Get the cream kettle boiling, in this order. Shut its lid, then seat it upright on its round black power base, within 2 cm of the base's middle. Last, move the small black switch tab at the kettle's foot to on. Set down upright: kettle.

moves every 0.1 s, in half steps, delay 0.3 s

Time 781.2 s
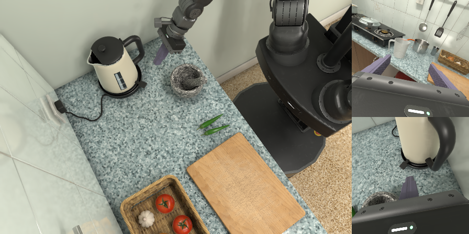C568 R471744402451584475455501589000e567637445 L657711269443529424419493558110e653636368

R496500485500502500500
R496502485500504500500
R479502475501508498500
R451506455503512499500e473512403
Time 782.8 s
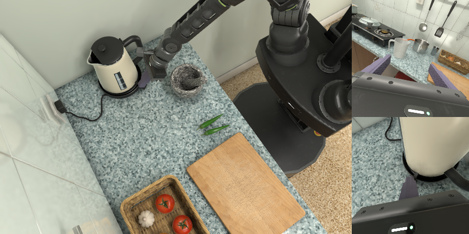C568 R454760387449584483469500595000e551647411 L657711269442529424419493558110e653636368

R504490500
R511464496501500498540
R522430491500500500540
R538412485500500500540e576470480
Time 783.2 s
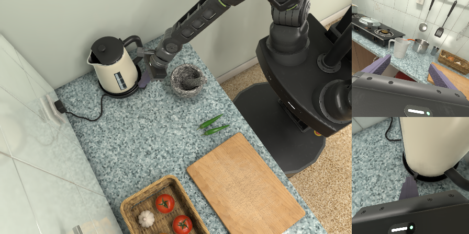C568 R454760387449584483468500595000e551647411 L657711269442529424419493558110e653636368

R551410480501500498540e590474469
R558414476501500498540e596480466
R558418476500500500540e596488466
R553424476500500500540e590498463
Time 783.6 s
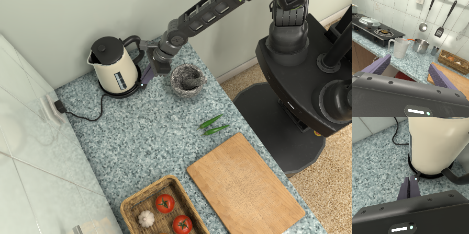C568 R460746384449585483468500595009e562642409 L657711269443529423419493558110e653636368

R543440480500500500540e568504473
R530458488500500500540
R515480496501500498540
R504494500501500498540
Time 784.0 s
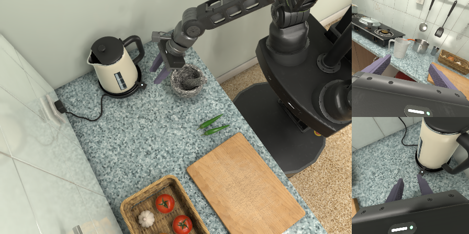C568 R472729379449585483468500595045e582640402 L657711269443529423419493558110e653636368

R499500502500502500540
R499500502500500500534
hold
hold
